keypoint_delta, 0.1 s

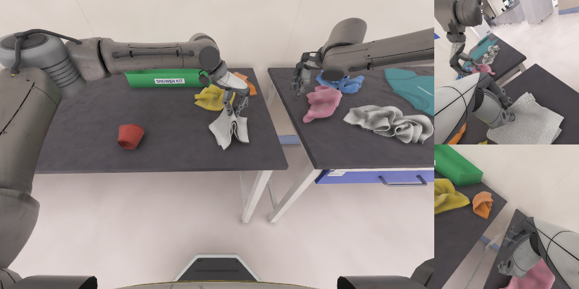R 317 347 594, 0 100 0, -1 0 100, 34, tips 14 26 134, 24 76 136, 7 76 135, -11 76 132. L 66 374 483, 0 100 0, -100 0 -3, 5, tips 16 -34 135, 25 -53 135, 6 -56 137, -11 -51 131. Base. Head 0 49. Camera 480, 0 75 66, 100 0 0

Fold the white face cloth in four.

R500500500500500505500500496t500500500i500500500m500500500r500499500 L488464503505500500495500501t507453476i493525486m499517491r500505498 B500500500
